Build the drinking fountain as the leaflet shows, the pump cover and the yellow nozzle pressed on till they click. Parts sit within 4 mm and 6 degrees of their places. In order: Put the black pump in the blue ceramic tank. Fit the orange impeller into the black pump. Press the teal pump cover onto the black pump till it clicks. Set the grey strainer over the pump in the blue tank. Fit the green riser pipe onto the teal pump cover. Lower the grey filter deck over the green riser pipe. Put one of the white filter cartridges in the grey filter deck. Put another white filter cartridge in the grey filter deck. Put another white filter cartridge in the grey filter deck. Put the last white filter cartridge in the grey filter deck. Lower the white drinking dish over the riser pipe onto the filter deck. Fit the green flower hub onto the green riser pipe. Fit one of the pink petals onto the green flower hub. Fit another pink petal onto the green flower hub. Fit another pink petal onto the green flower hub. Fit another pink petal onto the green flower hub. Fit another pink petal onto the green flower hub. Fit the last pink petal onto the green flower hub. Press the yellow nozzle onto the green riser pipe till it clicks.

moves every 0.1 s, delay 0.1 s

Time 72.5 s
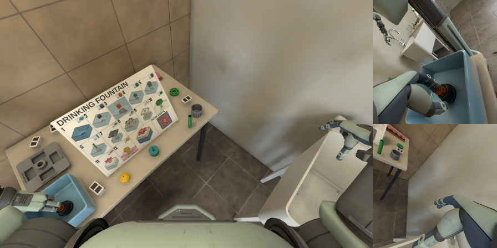C558 R613610302500600499502501600081t513489603i520589604m505590605r492534556e574515279 L380659265500600500400500501030t512483604i520441605m506440604r491466555e382548262 E500557

L499512499
L498512499i500496501m500497502
L498512499i500495502m500496502
hold
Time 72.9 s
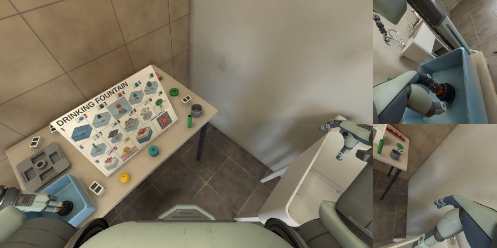C558 R613611302500600499502501600081t513489603i520589604m505590605r492534556e574515279 L380661265501600500400501501029t512483604i520441604m505441604r491466555e380550262 E500557

L497512499i501493503m500494503
Li501492503m501493503
L497509499t500502500i501490502m501491503
L499496499500500501500t500505500i501485501m501487502
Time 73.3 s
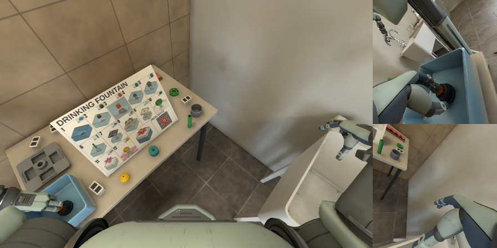C558 R613611303500600499502501600081t513489603i520589604m505590605r492534556e574515280 L380661266501600500400501501029t512483604i520442605m505441605r491466555e380550263 E500557

L503479499t500508500i500480500m501482501e508479499
L510465504t500511500i500488499m500486499e515466501
L519461509501499501500t500512500i499494499m500492498e519464504
L529470517501497501500m500498499
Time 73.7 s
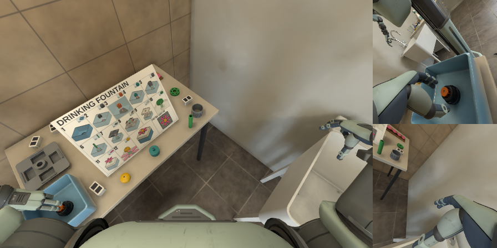C558 R613609302501600499502501600081t513489603i520589604m505590605r492534556e575515278 L383652266501600500400501501054t512490604i520423606m506424606r491466555e386541262 E500557

L537482525500496501500
L540493529500496500500
L541499529500496499500
L541501529500496499500
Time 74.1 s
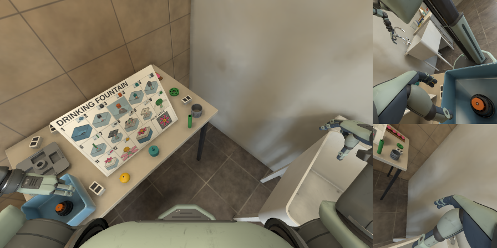C558 R613610302500600499502501600081t513489603i520589604m505590605r492534556e574515279 L397644276499600500400499496064t512498604i520422605m506422605r491466555e392531266 E500557

L541501528500496500500
L542500528501496500500
L542500528501496500500
L542500529501496500500
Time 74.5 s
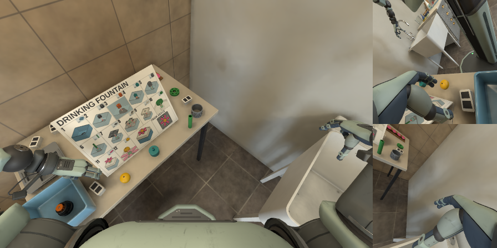C558 R613610302500600499502501600081t513489603i520589604m505590605r492534556e575515279 L416644289500600500400500490064t512498604i520422605m506422605r491466555e397530271 E500557

L542500529500496499500
L542500529500496499500
L541500529501496500500
L542500529501496500500
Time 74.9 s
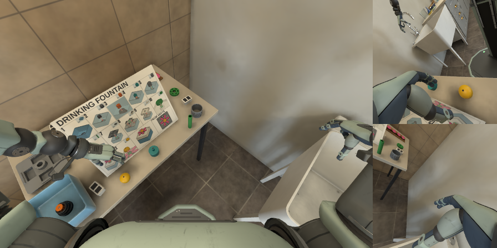C558 R613610302500600499502501600081t513489603i520589604m505590605r492534556e574515279 L435644301500600499401500484064t512498604i520422605m506422605r491466555e401531278 E500557

L542500528501496499500
L541502528501496499500
L540506528500496500500
L534514524500497500500
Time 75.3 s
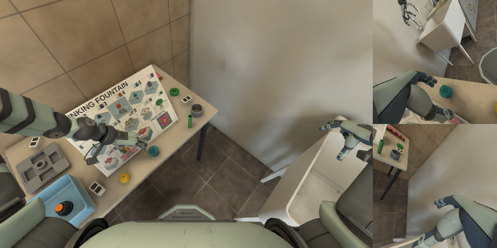C558 R613610302500600499502501600081t513489603i520589604m505590605r492534556e574515278 L453645314500600500402500478064t512498604i520422605m506422605r491466555e410534288 E500557

L526521517501498499500
L515522509
L504519503
L499512499
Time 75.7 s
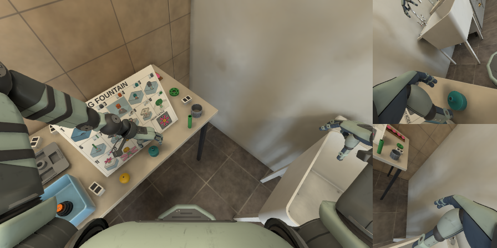C558 R613610302500600499502501600081t513489603i520589604m505590605r492534556e574515278 L465653322500600500403500475064t512498604i520422605m506422605r491466555e418542298 E500557

hold
hold
L500499499
hold
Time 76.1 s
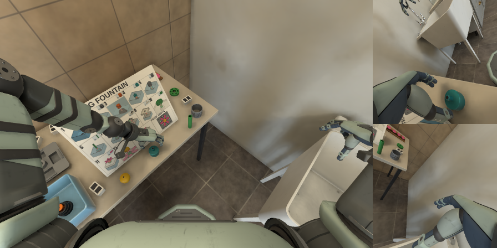C558 R613610302500600499502501600081t513489603i520589604m505590605r492534556e574515278 L465656322500600500403500475064t512498604i520422605m506422605r491466555e418545300 E500557

hold
hold
L498499499
hold
hold
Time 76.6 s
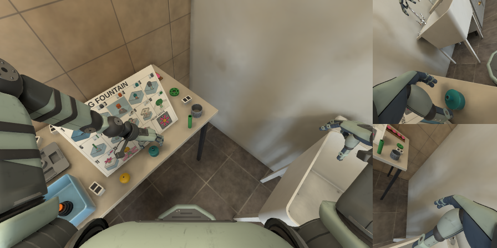C558 R613610302500600499502501600081t513489603i520589604m505590605r492534556e574515278 L465656322500600500403500475064t512498604i520422605m506422605r491466555e418545299 E500557

hold
L499509498500500501500
L499518498
L499523498
L499524499
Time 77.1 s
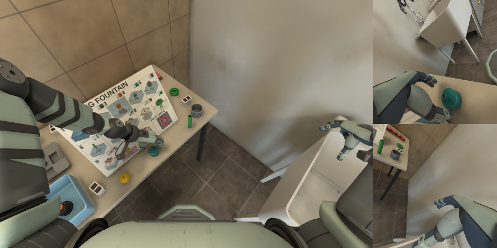C558 R613610302500600499502501600081t513489603i520589604m505590605r492534556e574515278 L464660322499600500403499475064t512498604i520422605m506422605r491466555e418548301 E500557

L499522499
L500517499e499518504
L500509499
hold
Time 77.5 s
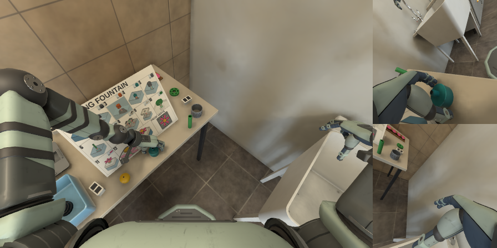C558 R613610302500600499502501600081t513489603i520589604m505590605r492534556e574515278 L465670322499600500403499475064t512498604i520422605m506422605r491466555e419557303 E500557

hold
hold
Lt500496500i500504500m500503500
Lt500492500i500508500m500507500
Lt500489500i500510500m500510500
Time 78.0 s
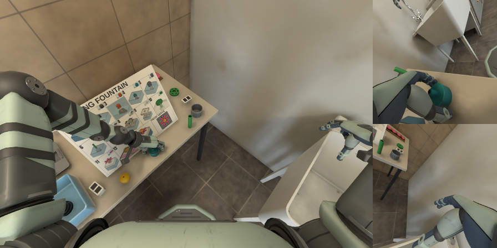C558 R613610302500600499502501600081t513489603i520589604m505590605r492534556e574515278 L464670322499600500403499475061t512497604i520424605m506423605r491466555e419558304 E500557

Lt500488500i500511500m500511500
Lt500491500i500507500m500511500
Lt500496500i500503500m500502499
Lt501488498i500505499m499504498r500500498
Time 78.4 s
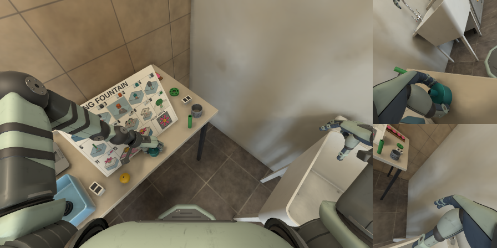C558 R613610302500600499502501600081t513489603i520589604m505590605r492534556e574515278 L464670322499600500403499475042t512488605i520434605m506434606r491466555e419558304 E500557

Lt502479496i499509499m499507498
L500494499m499508498r500500497
L500483499t502479495i499512498m500511498
L499470499i499513498r500500498
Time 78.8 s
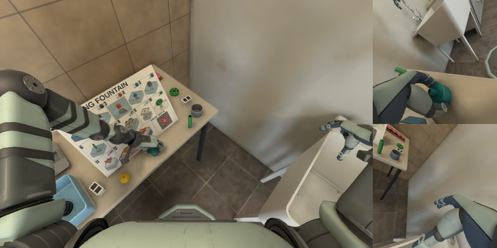C558 R613610302500600499502501600081t513489603i520589604m505590605r492534556e574515278 L465668322499600500403499475039t513485604i520433605m505433605r491466553e419557303 E500557

L498459498r500500498
L492455493500501500500t501479495r500500498
L483457486500503500500
L472465478499505499500r500499498
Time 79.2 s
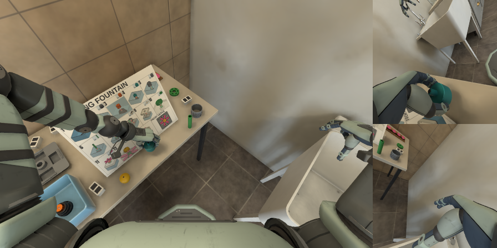C558 R613610302500600499502501600081t513489603i520589604m505590605r492534556e574515278 L462651320499600501403499476039t512486604i520434605m505434605r491466551e416542297 E500557

L463479472499506500500
L459491469500507500500
L458497468500507500500r500499498
L457500468499507500500
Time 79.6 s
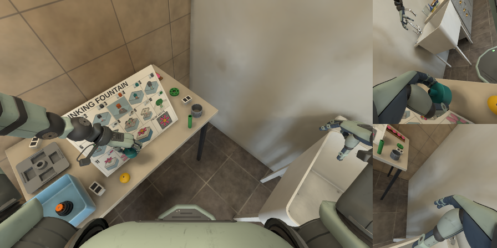C558 R613610302500600499502501600081t513489603i520589604m505590605r492534556e574515278 L446643308500600500401500486039t512486604i520434605m505434605r491465549e407532285 E500557

L457500468499507500500
L458500467500506501500e486496479
L458500467500505501500
L458500467500504500500
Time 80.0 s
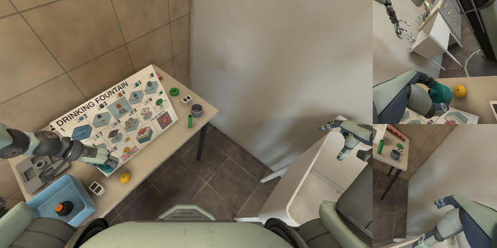C558 R613610302500600499502501600081t513489603i520589604m505590605r492534556e574515278 L427643295500600500400500495039t512486604i520434605m505434605r491464547e400529275 E500557

L457500468500503501500
L457500468499502501500
L458499467
L458500467500501500500
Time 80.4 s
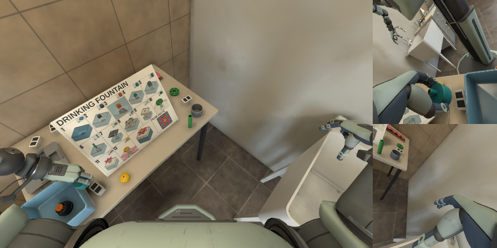C558 R613610302500600499502501600081t513489603i520589604m505590605r492534556e574515279 L408643281500600500400500499039t512486604i520434605m505434605r491464547e396529268 E500557

L458502468
L461508470499501501500
L468517474499501501500
L478522482
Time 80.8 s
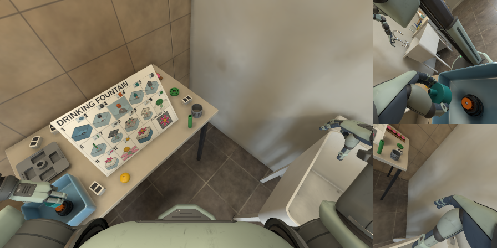C558 R613610302500600499502501600081t513489603i520589604m505590605r492534556e575515279 L390646268500600500400500500039t512486604i520434605m505434605r491464547e391532264 E500557

L489523491
L497517497
L501507499
hold
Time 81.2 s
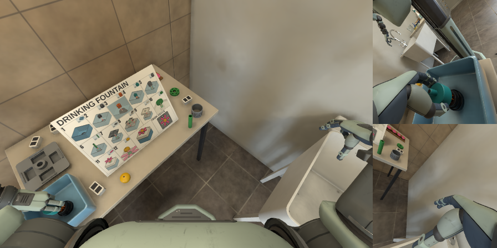C558 R613610302500600499502501600081t513489603i520589604m505590605r492534556e575515279 L386654265500600500400500500039t512486604i520434605m505434605r491464547e385541262 E500557

hold
hold
hold
hold
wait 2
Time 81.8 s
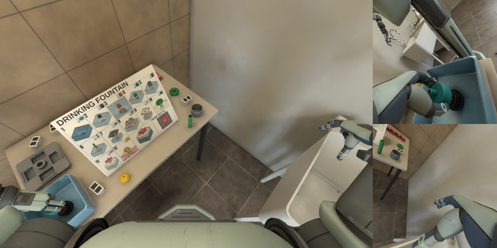C558 R613610302500600499502501600081t513489603i520589604m505590605r492534556e575515279 L386654265500600500400500500039t512486604i520434605m505434605r491464547e385542263 E500557

L502507500
L502514500
L501514499
L500511499e495509497
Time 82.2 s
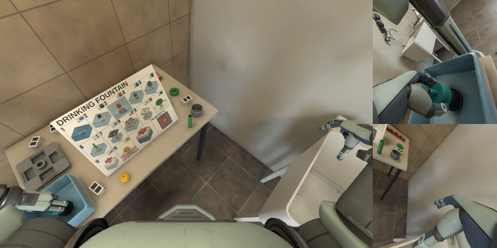C558 R613610302500600499502501600081t513489603i520589604m505590605r492534556e574515279 L386658265500600500400500500039t512486604i520434605m505434605r491464547e384544263 E500557

L501507500e496506496
L501504499500500500500
L501503499
L500503499
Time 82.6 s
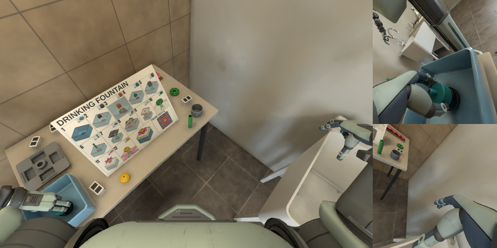C558 R613610302500600499502501600081t513489603i520589604m505590605r492534556e575515279 L386661265500600500400500500039t512486604i520434605m505434605r491464547e382547262 E500557

hold
L501501499t503479495i498513498m501510498r500499499
hold
hold
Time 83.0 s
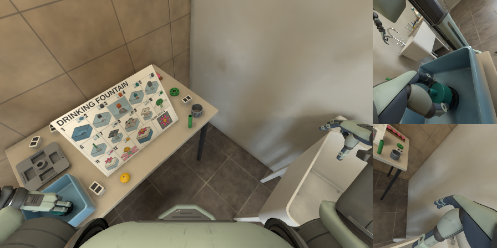C558 R613610302500600499502501600081t513489603i520589604m505590605r492534556e575515279 L386662265500600500400500500039t512486604i520434605m506434605r491464547e382548262 E500557

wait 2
L501500499501500500500t503468490i498518496m499515496r500500501
L501502499t504462486i498521495m499518494
L501503499501500500500t504461484i498523494m499519493
L501504499t505460484
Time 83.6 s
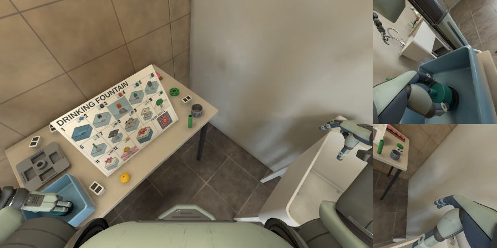C558 R613610302500600499502501600081t513489603i520589604m505590605r492534556e575515279 L386663265500600501400500500038t513486604i520435605m505435605r491463547e381549261 E500557

L501506499t504461484m500519494
L501507499t504462486i497521495m500517495
L500509499t504465488i497519495m500515496
L500510499t503468490i498516497m499514496
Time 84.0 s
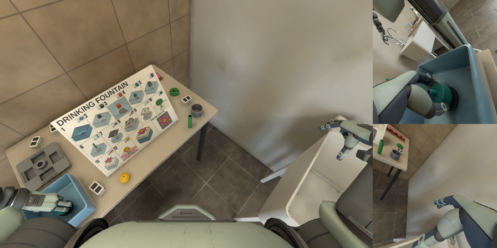C558 R613610302500600499502501600081t513489603i520589604m505590605r492534556e574515279 L386664266500600501400500501038t513486604i521436605m506436605r491463547e380550262 E500557

L500510499t502471492i498514498m499513497
Lt502472493i499513498m499511498
Lt502472493m500511498
hold
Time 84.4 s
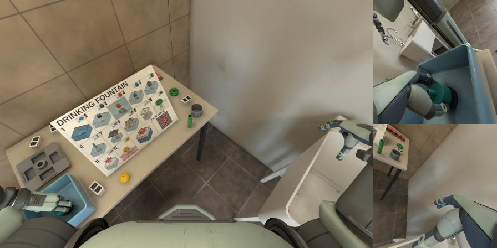C558 R613610303500600499502501600081t513489603i520589604m505590605r492534556e574515279 L386664266500600501400500501038t512487604i520436605m505436604r491463547e380551262 E500557

Lt503468491i498515497m500513497
L500510499t503465489i497517496m500515496
L500512499t504462486i497518495m500516495
Lt504461486i497519495m500516495
Lt504459485m500516495
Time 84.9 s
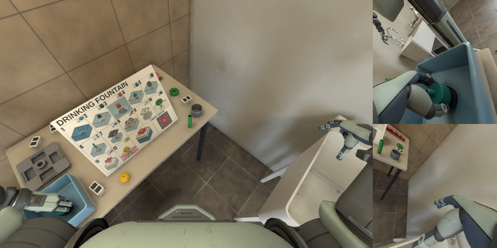C558 R613610303500600499502501600081t513489603i520589604m505590605r492534556e574515279 L386665266500600501400500501038t512488604i520437605m505437603r491463547e380551262 E500557

Lm500516496
hold
L499508499t504461487i498517497m500515497
L499504499t504463488i498516497m500514497
L499500499t503465489i498515497m500513497
L499500499t503467491i498514497m500512497
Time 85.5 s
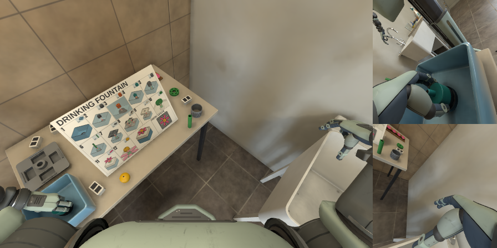C558 R613610303500600499502501600081t513489603i520589604m505590605r492534556e574515279 L386665266500600501400500500038t512488604i520437605m505437604r491463547e380551262 E500557

Lt503470492i498514497m500512497
Lt502472493i498513497m500511497
Lt502474494i498512498
Lt501480496i499509498m500508498
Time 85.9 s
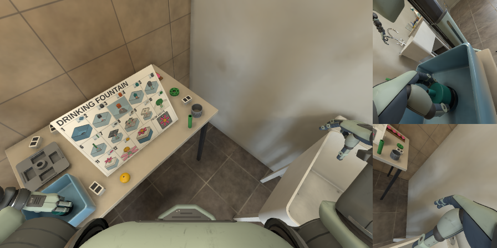C558 R613610302500600499502501600081t513489603i520589604m505590605r492534556e574515279 L386664265501600501400501501038t512488604i520437605m505437604r491463547e381550261 E500557

Lt500493500i500503500m500503500
Lt501500500i500499500m500499500
Lt500501500
Li500499500m500499500
Li500499500m500499500
Lt500502500i500497500m500497500
Lt500507499i499493500m500493500r500501502
Lt500507500i499490500m500488501r500502505
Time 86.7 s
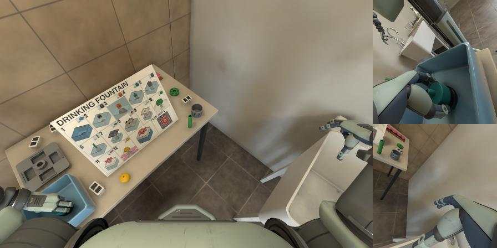C558 R613610302500600499502501600081t513489603i520589604m505590605r492534556e575515279 L386665265500600501400500500045t512490605i521433605m505433604r491463547e381551261 E500557

Lt500505500i499494500m500492501r500502506
Lt500501500i500498500m500497500r500502505
Lm500502500r500501504
L501498499
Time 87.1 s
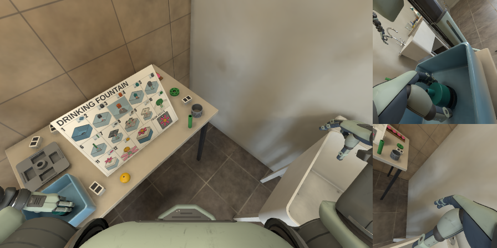C558 R613610302500600499502501600081t513489603i520589604m505590605r492534556e575515279 L386665265500600501400500500058t512496604i520426605m505424605r491466554e381551261 E500557

L502491499
L502483500
L501481499
L500485498501501499500
